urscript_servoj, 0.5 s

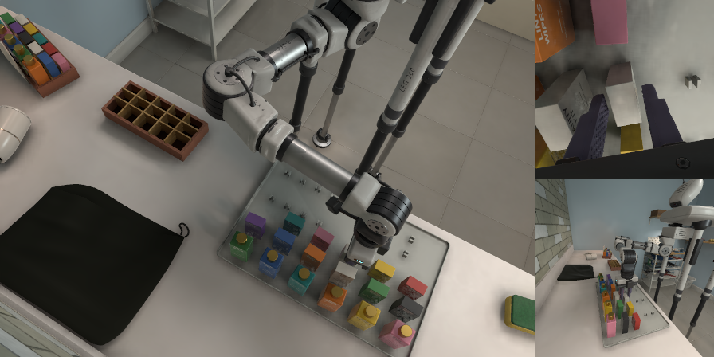R joints 10 95 -91 108 -85 88 -11, 585 330 59, 0 0 -100, -95 -31 0, 33. Torso joints 632. Base. Camera 940 339 901, -37 -28 -89, -67 74 5
servoj([0.1821, 1.6629, -1.5856, 1.8903, -1.4850, 1.5308, -0.1833])
rq_move(178)
set_torso([0.632])
set_base([0.000, 0.000, 0.0000])

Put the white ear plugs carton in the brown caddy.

rq_move(255)
